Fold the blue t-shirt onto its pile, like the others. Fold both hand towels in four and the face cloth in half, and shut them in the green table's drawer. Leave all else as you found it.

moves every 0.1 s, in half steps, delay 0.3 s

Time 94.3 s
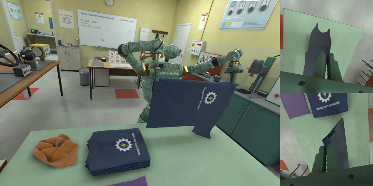C524 R535557435510593465475537589004e473525495 L687556478510593464526463411007e694529565

R482452556492500499500e480508513 L484450556492500499500e510510524
R482458558492500499500e478512510 L482458558492500499500e510512524
R482466558492500499500e480514509 L480466557492500497500e510514522
R482478558492500499500e478514510 L482478558494500497500e510516524
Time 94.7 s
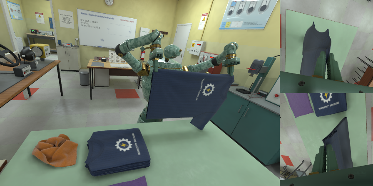C524 R532545445512590459475543587004e468526499 L684544488512590458525457413007e696531571

R479490561e475512516 L484488560496500499500e512520526
R478502569e475516516 L480502570500500500500
R479514576504500501500e475520514 L479514576504500501500
R481524564506500501500 L481522566506500501500
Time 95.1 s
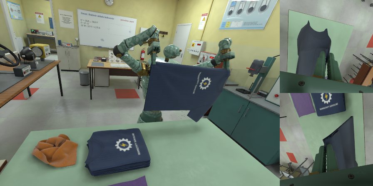C524 R528538457513587453476549584004e463528501 L680537500513587453524451416006e698534576

R486532546508500503500 L486530546508500501500e511526516
R491542527510500504500 L494542525511500504500
R498554512513500504500 L498554512513500504500
R499566504515500505500 L499566506515500505500
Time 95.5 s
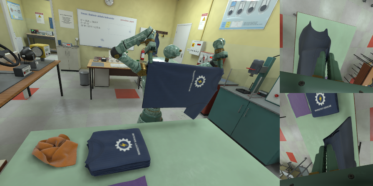C524 R524540472514588454476548584004e458532504 L676539515513587453524452416006e701539584

R497572504513500504500 L499574504516500503500
R497566504511500504500 L497566504512500502500
R498550502508500501500 L497550504508500501500
R500528502504500501500 L499526504
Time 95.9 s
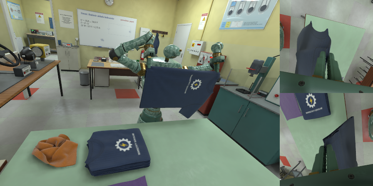C524 R523551475511592461475540588004e455537503 L675550518511591461525459412006e703545585

L502508502502500500500
hold
hold
hold
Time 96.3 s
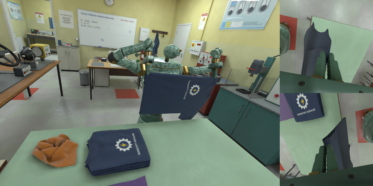C524 R523562476510594467475535590004e454542502 L675561519510594467526465410006e704550586

hold
hold
hold
hold
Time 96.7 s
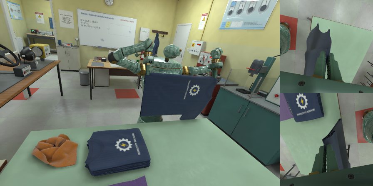C524 R523562476510594467475534590004e454542502 L675561519509594467526466410006e704550586

hold
hold
hold
hold
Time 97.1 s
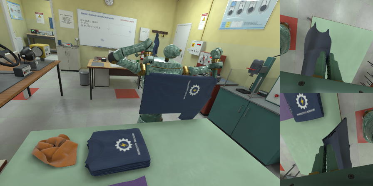C524 R523562476510594467475534590004e454542502 L675561519509594467526466410006e704550586

hold
hold
hold
hold
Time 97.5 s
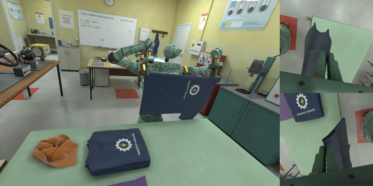C524 R523562476510594467475534590004e454542502 L675561519509594467526466410006e704550586

hold
hold
hold
hold
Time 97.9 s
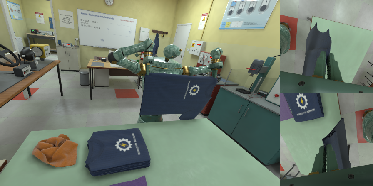C524 R523562476510594467475534590004e454542502 L675561519509594467526466410006e704550586

hold
hold
hold
hold
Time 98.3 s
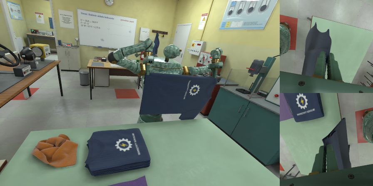C524 R523562476510594467475534590004e454542502 L675561519509594467526466410006e704550586

hold
hold
hold
hold
hold
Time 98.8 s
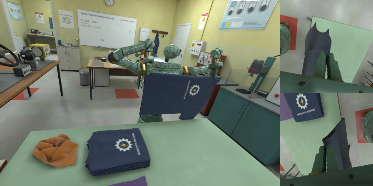C524 R523562476510594467475534590004e454542502 L675561519509594467526466410006e704550586

hold
hold
R498514500502500500500 L500514502502500500500
R498532500 L500532502
R500552500504500503500 L500552500504500501500
